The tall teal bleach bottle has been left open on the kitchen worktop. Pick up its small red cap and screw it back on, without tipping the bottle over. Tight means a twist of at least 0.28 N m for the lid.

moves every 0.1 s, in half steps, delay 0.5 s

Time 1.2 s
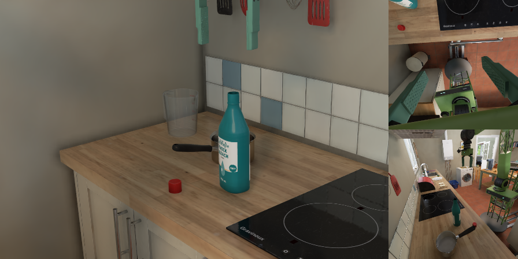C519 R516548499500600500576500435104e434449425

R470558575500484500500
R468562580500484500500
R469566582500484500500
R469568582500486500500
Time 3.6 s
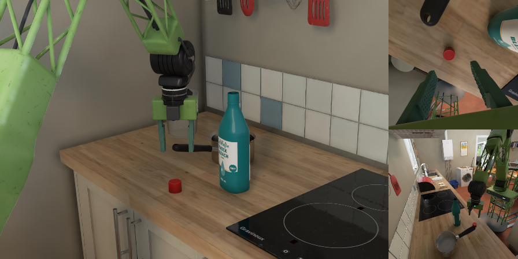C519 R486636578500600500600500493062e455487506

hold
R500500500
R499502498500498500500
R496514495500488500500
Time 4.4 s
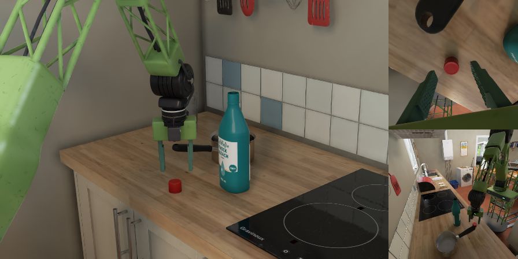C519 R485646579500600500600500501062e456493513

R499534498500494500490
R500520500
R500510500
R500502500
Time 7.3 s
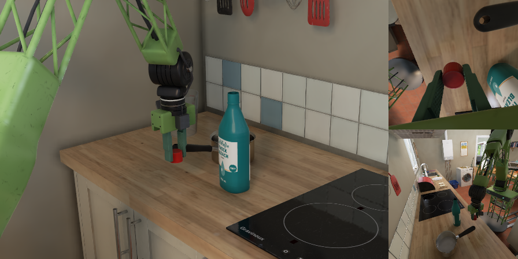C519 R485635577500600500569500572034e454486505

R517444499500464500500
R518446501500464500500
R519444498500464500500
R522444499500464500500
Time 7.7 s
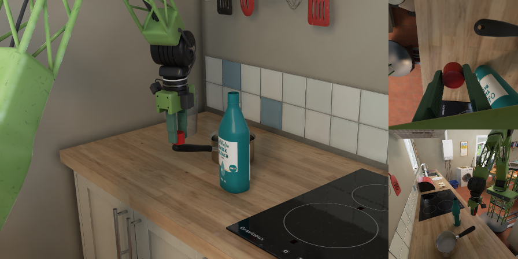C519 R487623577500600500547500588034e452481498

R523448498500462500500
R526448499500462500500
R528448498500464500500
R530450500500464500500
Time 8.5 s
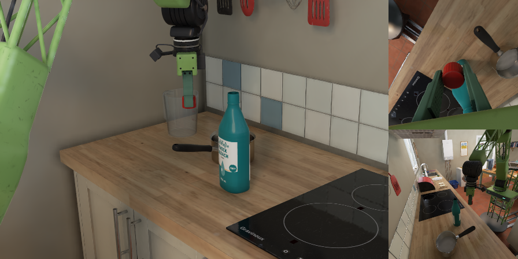C519 R496600577500600500496500600034e452475489

R554480498499464498500
R552494499499464498500
R543504498500464500500
R532510499500468500500
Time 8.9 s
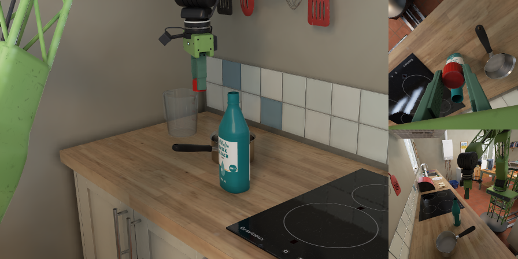C519 R504589576500600500466500594034e455474486

R522510499500474500500
R509506500502484499500
hold
R500500500500500500500
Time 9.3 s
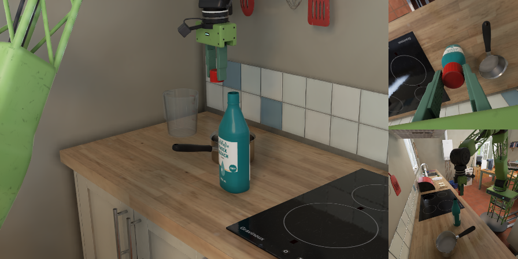C519 R514585576500600500444500583034e459475486

hold
hold
hold
hold
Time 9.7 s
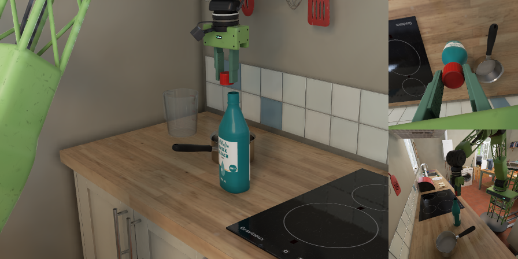C519 R519587576500600500429500570034e463476486

hold
hold
hold
R510508507
R518516516
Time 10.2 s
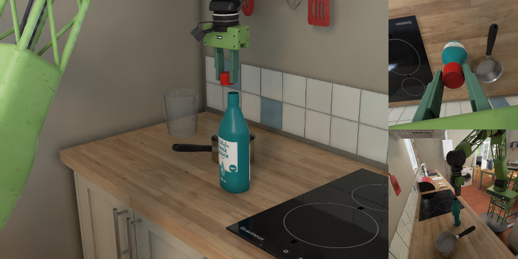C519 R519587576500600500429500571034e463477487

R520524520
R515524515
R508518507
R503516503
hold
R500502500
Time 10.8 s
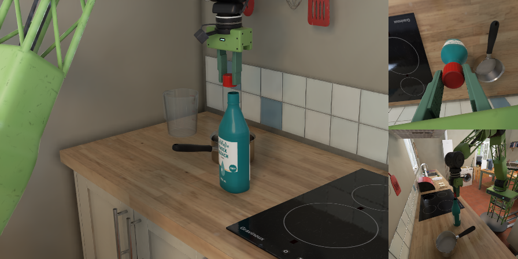C519 R522590578500600500429500571034e465479490

R500500500
hold
hold
R500502500
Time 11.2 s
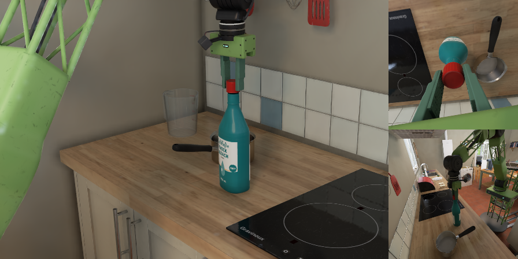C519 R523593579500600500429500571034e466481491

R500504500
R500508500
R500510500
R500508500
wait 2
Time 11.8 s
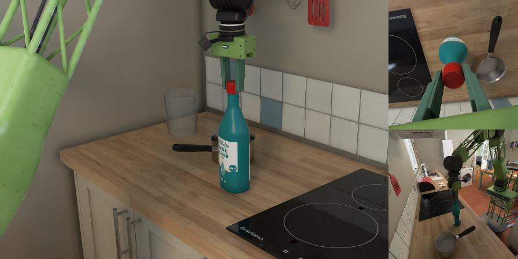C519 R523594580500600500429500571034e467481491

R500510500
R500520500
R501524502
R500522500500502500500
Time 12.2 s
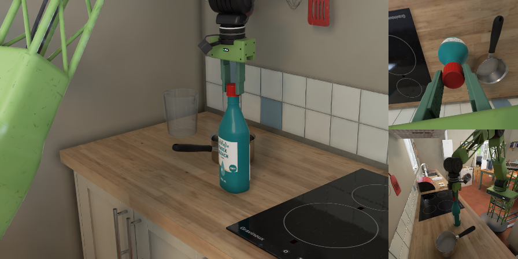C519 R523596579500600500429500571034e467482492

R500522500500516500500
R500526500500532500500
R500528500498554501500
R500530500498574501500
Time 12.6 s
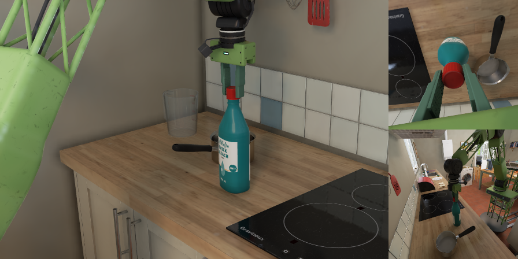C519 R523599580500600500429500571034e468483493

R500530500498582501500
R500530500498584501500
R500532500500584500500
R500532500500584500500
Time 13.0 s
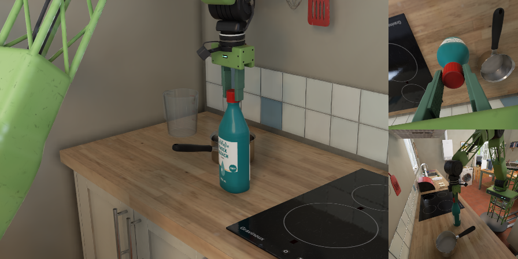C519 R523600580500600501447500585034e468483493

R500532500498584501500
R500532500499584503500
R500534500499584503500
R500534500498584501500
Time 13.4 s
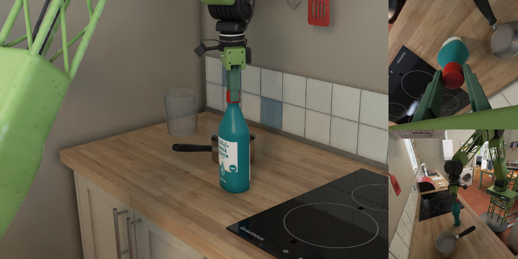C519 R523600580501600501505499600034e468483493

R500534500499584503500
R500534500501584502500
R500536500501586502500
R500536500501586502500
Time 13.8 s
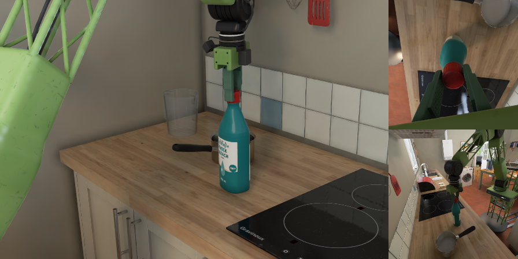C519 R523600580501600500562499578034e468483494

R501536502501584502500
R501536502501584502500
R500536500501584502500
R500538500500584500500
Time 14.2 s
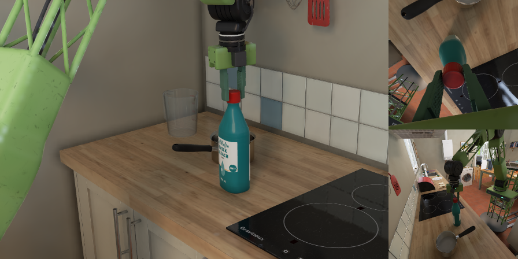C519 R523600580501600500596499528034e468483494

R500538500500584500500
R502538499501584502500
R502538499501584502500
R500540500500584500500
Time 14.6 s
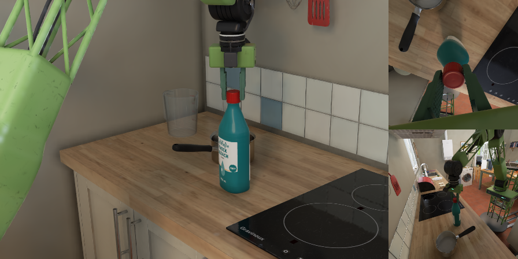C519 R523600580500600500594500467034e468483494

R500540500500584500500
R500540500500584500500
R500540500500584500500
R500542500500584500500
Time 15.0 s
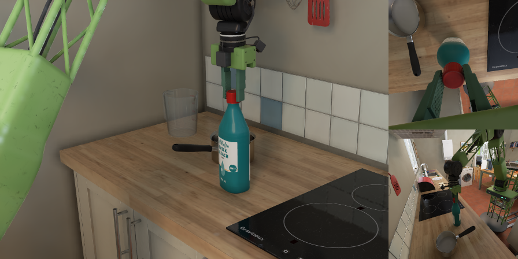C519 R523600580500600500558500418034e468483494

R500542500500584500500
R500542500500584500500
R500542500500582500500
R500542500500560500500
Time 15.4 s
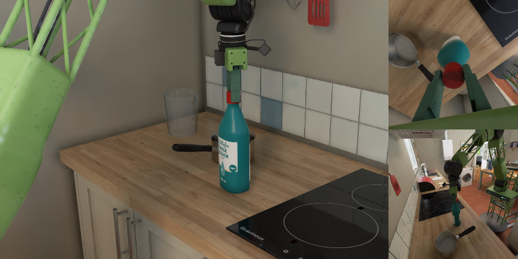C519 R523600580500600500500500400034e468483494

R501542502500528500500
R501542502500526500500
R501542502500542500500
R501542502500538500500
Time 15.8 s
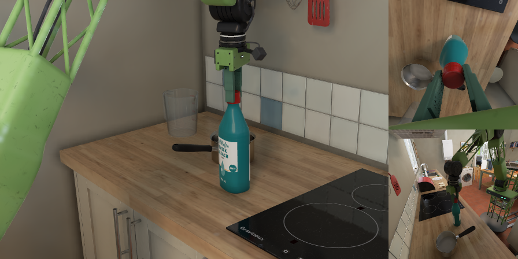C519 R523600579500600500443500418034e468483494

R501542502500520500500
R501542502498524501500
R501542502498542501500
R501542502500538500500
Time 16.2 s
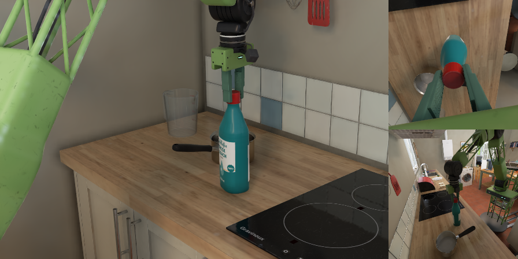C519 R523600579500600500425500434034e468483494

R501542502500520500500
R501544502498524501500
R501544502498542501500
R502544504500538500500
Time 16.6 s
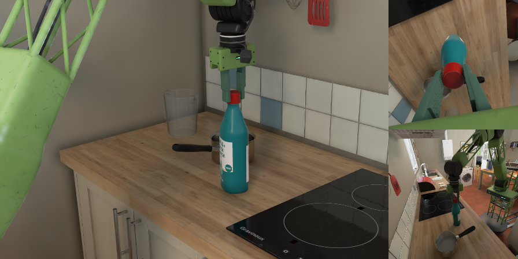C519 R523600579500600500413500451034e468483494

R502544504500520500500
hold
R501544502
hold
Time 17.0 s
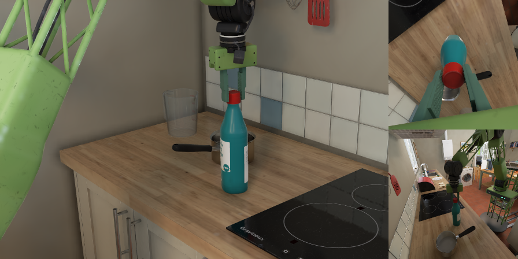C519 R523600579500600500404500471034e468483494

R501532502
R500518500
R500510500
R500502500498502501523
R500500500
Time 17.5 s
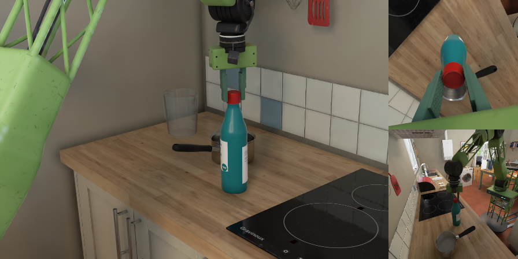C519 R523600579500600501403500478034e468483493

R500500500500500500500
hold
R500500500500500500540
R500488500500500500540
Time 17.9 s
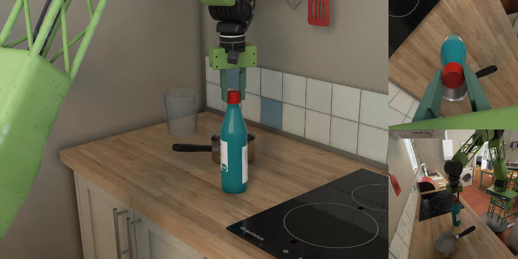C519 R523600579500600500402500479037e468483493

R500472500500500500540
R498448496
R497428493
R487420480
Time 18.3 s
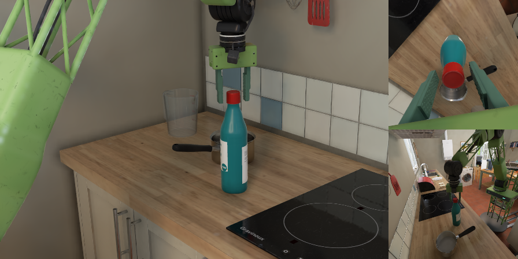C519 R523600579500600500402500479064e468483493

R477428462
R470446452
R469464450
R478484466
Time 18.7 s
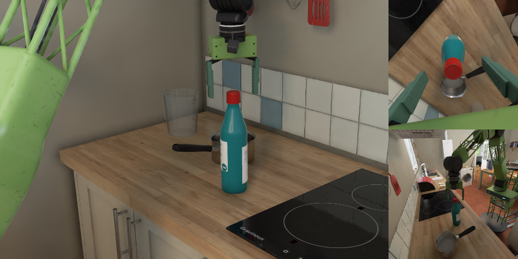C519 R523590579500600500402500479104e466480490

hold
R499502498
hold
hold
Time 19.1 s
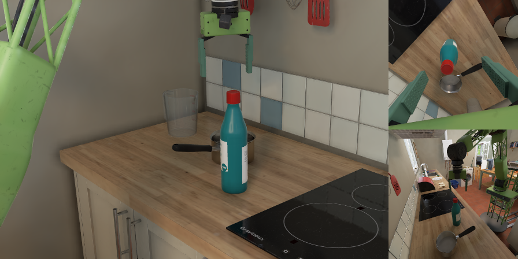C519 R517577569500600500402500479104e459471479

hold
hold
hold
hold
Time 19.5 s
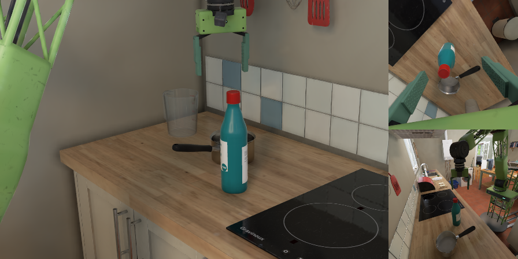C519 R516577568500600500402500479104e458470477

hold
hold
hold
hold
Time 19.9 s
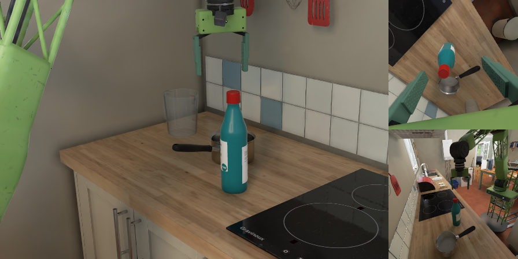C519 R516577568500600500402500479104e458470477

hold
hold
hold
hold
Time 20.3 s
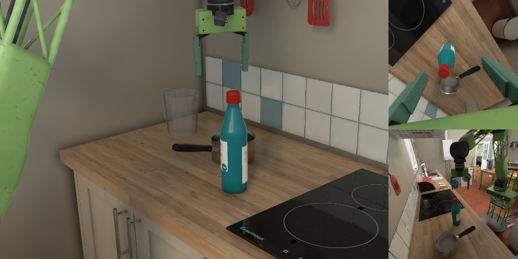C519 R516577568500600500402500479104e458470478

done
